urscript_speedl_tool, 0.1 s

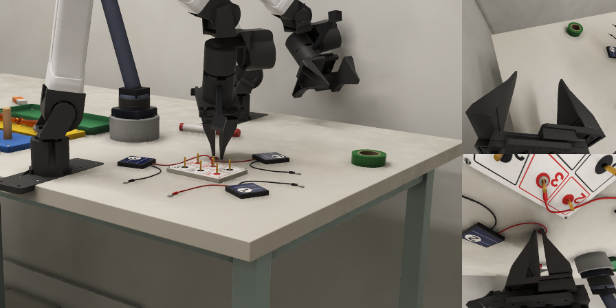R -17 319 1353, -5 94 34, -99 1 -17, 11. L 244 226 1659, 41 56 -72, -89 8 -44, 75. Camera 333, 1 23 97, 100 -2 0

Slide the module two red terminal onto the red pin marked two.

speedl(in_tool([0.001, 0.010, 0.000, -0.02, 0.00, 0.04]), a=5) # right
rq_move(255) # right
speedl(in_tool([0.000, 0.000, 0.000, 0.00, 0.00, 0.00]), a=5) # left
rq_move(0) # left
